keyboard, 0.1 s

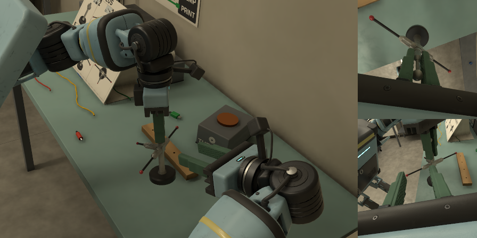R 66 485 578, -68 28 68, 71 -1 71, 40. L 1 538 700, 12 99 -10, 2 -10 -99, 13. Base. Camera 779, 4 58 82, 100 -8 0

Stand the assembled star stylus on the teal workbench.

R> d1 L> d7 f16 w10 q11 j2 x12
